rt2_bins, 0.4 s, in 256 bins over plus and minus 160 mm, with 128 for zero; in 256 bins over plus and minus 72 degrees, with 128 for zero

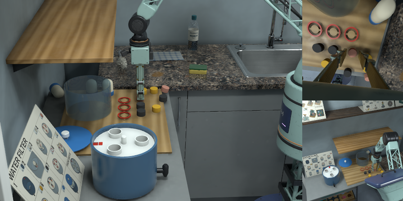R 784 -161 41, -1 0 -100, 0 -100 0, 54. Camera 837 1749 946, -5 -89 -45, -100 5 0

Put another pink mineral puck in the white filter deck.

0 128 128 125 128 128 128 177
